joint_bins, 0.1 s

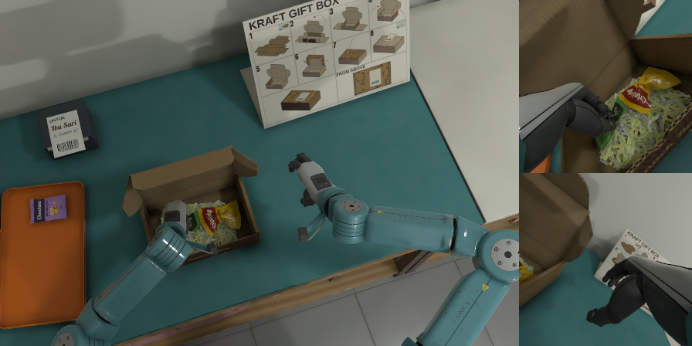R joints 135 60 -115 125 49 -57 84, 596 -220 133, 28 13 -95, 96 -2 28, 62, tips 15 9 125, 21 85 125, 4 85 125. L joints 79 20 -58 102 34 -93 52, 612 63 36, 0 0 -100, -99 14 0, 1, tips 17 -39 125, 22 -57 126, 4 -54 125. Torso joints 136. Base. Camera 180 9 1338, 36 -12 -93, -30 -95 0

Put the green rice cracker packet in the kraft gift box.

128 128 128 128 128 128 128 164 128 128 128 128 128 128 128 128 128 128 128 128 128 128 128 128 108 128 132 128 128 126 128 128 124 128 128 128 128 128
